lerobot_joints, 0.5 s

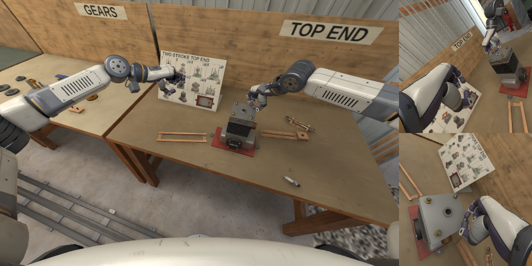R joints 92 55 -95 99 75 -53 27, 615 -234 215, -1 0 -100, 93 38 -1, 2, tips 18 35 106, 18 58 108, 7 45 63, -10 42 56, -22 42 51. L joints 81 46 -79 89 121 -34 -41, 639 85 292, 22 -45 -87, -39 77 -50, 10, tips 18 -29 106, 18 -65 108, 6 -44 74, -10 -40 66, -21 -39 59. Torso joints 765. Base. Head 0 50. Camera 127 1 632, 64 0 -77, 0 -100 0
{"right_j1.pos": 92.2, "right_j2.pos": 55.2, "right_j3.pos": -95.5, "right_j4.pos": 98.9, "right_j5.pos": 74.7, "right_j6.pos": -52.7, "right_j7.pos": 27.4, "right_grip.pos": 2, "right_thumb_x.pos": 18.2, "right_thumb_y.pos": 34.9, "right_thumb_z.pos": 106.1, "right_index_x.pos": 18.2, "right_index_y.pos": 58.4, "right_index_z.pos": 108.4, "right_middle_x.pos": 6.7, "right_middle_y.pos": 44.8, "right_middle_z.pos": 62.5, "right_ring_x.pos": -9.9, "right_ring_y.pos": 42.1, "right_ring_z.pos": 56.1, "right_little_x.pos": -21.8, "right_little_y.pos": 41.6, "right_little_z.pos": 50.9, "left_j1.pos": 80.9, "left_j2.pos": 46.2, "left_j3.pos": -79.4, "left_j4.pos": 88.7, "left_j5.pos": 120.8, "left_j6.pos": -34.2, "left_j7.pos": -40.9, "left_grip.pos": 11, "left_thumb_x.pos": 17.5, "left_thumb_y.pos": -28.9, "left_thumb_z.pos": 106.3, "left_index_x.pos": 17.7, "left_index_y.pos": -64.7, "left_index_z.pos": 107.8, "left_middle_x.pos": 6.5, "left_middle_y.pos": -43.8, "left_middle_z.pos": 74.0, "left_ring_x.pos": -10.2, "left_ring_y.pos": -40.4, "left_ring_z.pos": 65.9, "left_little_x.pos": -21.2, "left_little_y.pos": -38.8, "left_little_z.pos": 59.3, "t1.pos": 765.1, "forward.pos": 0.0, "left.pos": 0.0, "turn_left.pos": 0.0, "pan.pos": 0.0, "tilt.pos": 50.4}

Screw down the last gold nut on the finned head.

{"right_j1.pos": 91.4, "right_j2.pos": 43.7, "right_j3.pos": -94.6, "right_j4.pos": 100.8, "right_j5.pos": 53.7, "right_j6.pos": -88.9, "right_j7.pos": 94.2, "right_grip.pos": 0, "right_thumb_x.pos": 19.7, "right_thumb_y.pos": 52.5, "right_thumb_z.pos": 95.7, "right_index_x.pos": 22.2, "right_index_y.pos": 39.3, "right_index_z.pos": 96.0, "right_middle_x.pos": 6.6, "right_middle_y.pos": 44.8, "right_middle_z.pos": 62.4, "right_ring_x.pos": -10.4, "right_ring_y.pos": 41.6, "right_ring_z.pos": 56.7, "right_little_x.pos": -21.4, "right_little_y.pos": 41.6, "right_little_z.pos": 50.8, "left_j1.pos": 81.1, "left_j2.pos": 46.1, "left_j3.pos": -79.6, "left_j4.pos": 88.9, "left_j5.pos": 120.5, "left_j6.pos": -34.1, "left_j7.pos": -40.6, "left_grip.pos": 11, "left_thumb_x.pos": 17.9, "left_thumb_y.pos": -28.5, "left_thumb_z.pos": 106.0, "left_index_x.pos": 17.7, "left_index_y.pos": -64.7, "left_index_z.pos": 107.9, "left_middle_x.pos": 5.7, "left_middle_y.pos": -43.8, "left_middle_z.pos": 73.7, "left_ring_x.pos": -10.3, "left_ring_y.pos": -40.4, "left_ring_z.pos": 65.9, "left_little_x.pos": -20.7, "left_little_y.pos": -38.8, "left_little_z.pos": 59.1, "t1.pos": 765.1, "forward.pos": -0.1, "left.pos": -0.1, "turn_left.pos": 0.0, "pan.pos": -0.1, "tilt.pos": 50.4}
